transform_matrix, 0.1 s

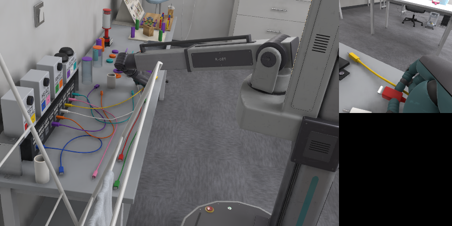R 657 -319 18, 19 -46 -87, -92 -38 1, 0, tips 18 35 105, 19 59 103, 7 33 70, -8 29 64, -17 31 56. Base. Camera 61 1417 874, 22 -85 -48, -95 -30 10
matrix: 0.335 -0.924 0.185 0.657 -0.802 -0.383 -0.459 -0.319 0.495 0.005 -0.869 0.018; gripper: 0.000; thumb: 0.018 0.035 0.105; index: 0.019 0.059 0.103; middle: 0.007 0.033 0.070; ring: -0.008 0.029 0.064; little: -0.017 0.031 0.056
base: 0.000 0.000 0.000

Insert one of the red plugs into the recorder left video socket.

matrix: 0.356 -0.913 0.198 0.662 -0.793 -0.407 -0.454 -0.315 0.495 0.005 -0.869 0.039; thumb: 0.020 0.055 0.091; index: 0.023 0.040 0.091; middle: 0.007 0.033 0.069; ring: -0.008 0.029 0.063; little: -0.016 0.031 0.057
